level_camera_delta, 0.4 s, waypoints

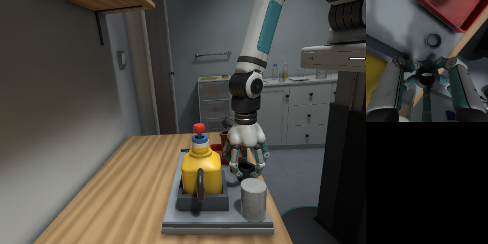R 158 346 576, 0 100 0, 87 0 -49, 45, tips 0 -30 145, 29 -9 145, 19 25 145, -19 25 145, -29 -9 145. Camera 415, -3 30 95, 100 9 0

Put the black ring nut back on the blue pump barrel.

R481414493499483500485t500524487i466511479m479471479r522471478l534511479
